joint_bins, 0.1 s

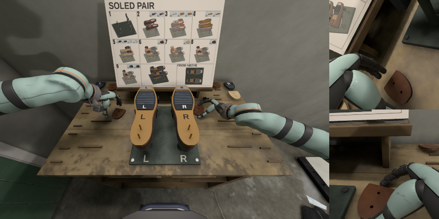R joints 53 72 -45 117 54 -45 113, 584 -172 8, 16 70 -69, 96 -26 -5, 81, tips 14 -8 103, 18 70 105, 3 129 86. L joints 90 82 -70 120 91 -73 64, 544 224 57, -6 10 -99, -93 36 9, 68, tips 13 1 104, 18 -80 106, 3 -79 105. Torso joints 123. Base. Head 0 33. Camera 236 0 421, 65 0 -76, 0 -100 0

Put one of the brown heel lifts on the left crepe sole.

128 128 128 128 128 128 128 255 128 128 128 128 128 128 128 128 128 125 131 129 133 118 131 143 218 128 128 128 128 128 128 128 128 128 128 128 128 128 128 128
